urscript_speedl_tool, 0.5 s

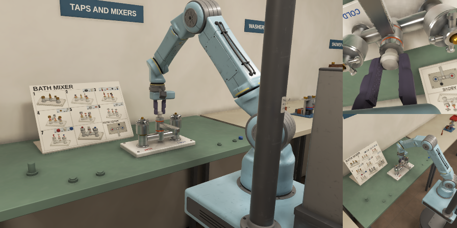R -59 235 1135, -1 100 -1, -87 -1 -50, 24. Base. Camera 397, 0 21 98, 100 -1 0

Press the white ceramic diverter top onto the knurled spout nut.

speedl(in_tool([0.001, 0.000, -0.011, 0.00, 0.00, 0.00]), a=5)
rq_move(133)
set_base([0.000, 0.000, 0.000])
